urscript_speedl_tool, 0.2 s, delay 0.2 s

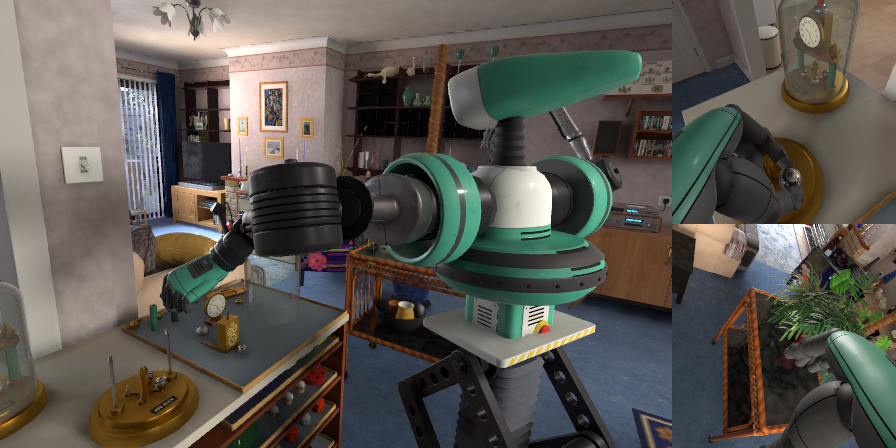R 535 0 1240, 1 100 0, -47 0 88, 96, tips 15 -12 123, 21 106 124, 4 106 125, -13 107 122, -28 104 102. L -303 335 688, -36 86 35, 70 0 71, 8, tips 15 -30 124, 16 -61 126, 7 -45 62, -10 -42 56, -22 -42 51. Base. Camera 1332, 1 22 97, 100 -4 0

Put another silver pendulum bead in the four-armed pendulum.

speedl(in_tool([0.000, 0.000, 0.000, 0.00, 0.00, 0.00]), a=5) # right
rq_move(0) # right
set_thumb([0.000, 0.000, 0.000]) # right
set_index([0.000, 0.000, 0.000]) # right
set_middle([0.000, 0.000, 0.000]) # right
set_ring([0.000, 0.000, 0.000]) # right
set_little([0.000, 0.000, 0.000]) # right
speedl(in_tool([-0.111, -0.148, 0.071, -0.24, -0.01, 0.41]), a=5) # left
rq_move(255) # left
set_thumb([0.000, 0.000, 0.000]) # left
set_index([0.000, 0.000, 0.000]) # left
set_middle([0.000, 0.000, 0.000]) # left
set_ring([0.000, 0.000, 0.000]) # left
set_little([0.000, 0.000, 0.000]) # left
set_base([0.000, 0.000, 0.00])
